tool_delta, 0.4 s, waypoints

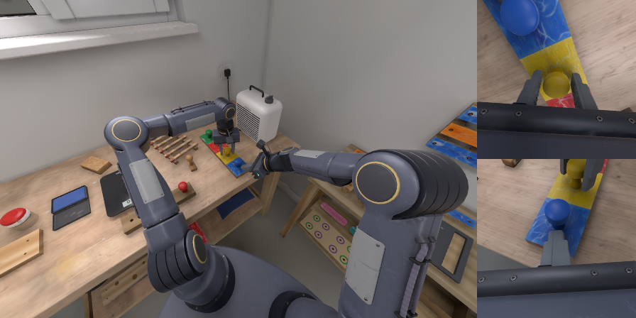R 27 542 440, -68 64 36, 47 -1 88, 0. L -53 533 527, 0 100 0, -99 0 -15, 42. Base. Camera 575, 0 74 67, 100 0 0

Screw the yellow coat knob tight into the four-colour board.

R496499503500499500500 L500500500500500394500 B500500500
